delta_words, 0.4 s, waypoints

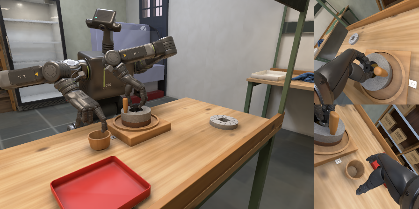R -240 296 644, 0 100 0, 95 0 -33, 96, tips 15 -12 123, 24 105 124, 6 105 125, -10 40 66, -22 39 59. L -93 271 822, 0 100 0, -100 0 6, 23, tips 16 -28 124, 24 -65 125, 6 -66 125, -10 -42 57, -22 -41 52. Base. Camera 394, 0 31 95, 100 -1 0

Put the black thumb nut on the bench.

R right 0t500501500i500500500m500500500r500500500l500501499 L up 14 tipaway 0 close 15t501486496i498508498m500509497r500500499l501501500 B500500500
